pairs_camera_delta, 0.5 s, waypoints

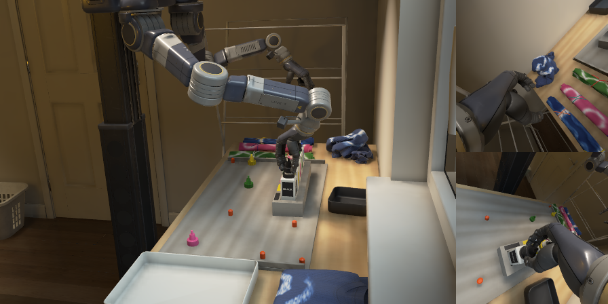R 179 45 1491, 5 95 31, -52 -24 82, 23, tips 14 27 124, 25 64 126, 6 65 125, -10 40 61, -21 40 55. L 292 -240 2083, 5 95 31, -88 -10 46, 60, tips 15 -9 124, 24 -84 125, 7 -84 125, -10 -40 66, -22 -39 60. Base. Camera 674, -5 -95 -32

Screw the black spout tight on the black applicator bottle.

R: position x=-1 y=+1 z=+0 rotation rx=+3.2 ry=+59.4 rz=+19.6 grip=-14 thumb thumb_x=+4 thumb_y=+30 thumb_z=-11 index index_x=-3 index_y=-17 index_z=-5 middle middle_x=+0 middle_y=-13 middle_z=-5 ring ring_x=-1 ring_y=+1 ring_z=-4 little little_x=+0 little_y=+1 little_z=-4 | L: position x=+0 y=+0 z=+0 rotation rx=+0.2 ry=-0.3 rz=-0.4 grip=+1 thumb thumb_x=+0 thumb_y=+0 thumb_z=+0 index index_x=+0 index_y=+0 index_z=+0 middle middle_x=-1 middle_y=+0 middle_z=+0 ring ring_x=+0 ring_y=+0 ring_z=+0 little little_x=+1 little_y=+0 little_z=+0 | base forward=+0 left=+0 turn_left=+0.0
